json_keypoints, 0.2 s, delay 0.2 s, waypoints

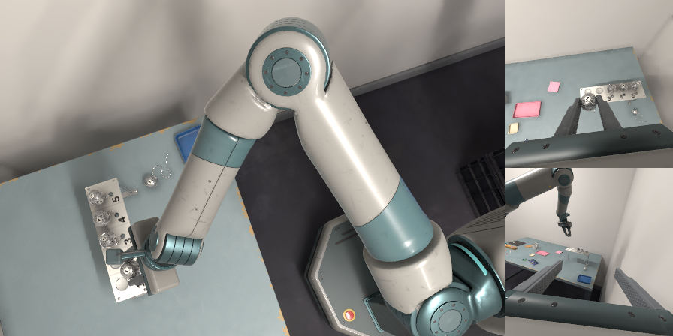R 686 -31 524, -14 95 -26, 99 14 -1, 128. L 337 693 381, 5 52 -85, 100 -8 1, 38. Camera 232 467 1349, 20 -9 -98, -42 -91 0
{"right": {"points": [702.3, -145.6, 556.1, 612.4, -41.5, 525.0, 758.9, -20.7, 523.7]}, "left": {"points": [330.6, 631.3, 483.2, 366.1, 690.9, 381.0, 307.8, 695.7, 380.3]}}

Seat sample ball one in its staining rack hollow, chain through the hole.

{"right": {"points": [702.5, -145.2, 556.0, 612.7, -41.1, 524.8, 759.2, -20.2, 523.6]}, "left": {"points": [326.8, 691.0, 501.3, 360.2, 750.5, 398.9, 305.9, 755.7, 398.7]}}
